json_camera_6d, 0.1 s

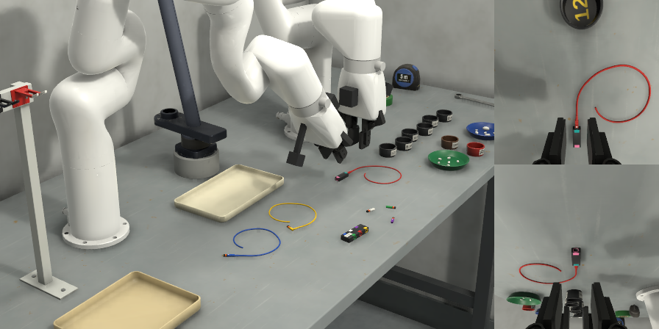R 177 -32 1715, 38 59 71, -75 -25 61, 28. L 242 -64 1780, 2 91 40, 74 26 -62, 20. Camera 758, -2 -91 -41
{"right": {"position": [0.177, -0.032, 1.715], "rotation": [-0.545, 0.765, -0.345, -0.747, -0.255, 0.614], "gripper": 0.028}, "left": {"position": [0.242, -0.064, 1.780], "rotation": [0.669, -0.312, 0.674, 0.743, 0.258, -0.618], "gripper": 0.020}}

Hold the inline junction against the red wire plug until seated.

{"right": {"position": [0.167, -0.052, 1.693], "rotation": [-0.575, 0.721, -0.387, -0.745, -0.265, 0.612], "gripper": 0.028}, "left": {"position": [0.249, -0.089, 1.777], "rotation": [0.669, -0.317, 0.672, 0.743, 0.264, -0.615], "gripper": 0.020}}
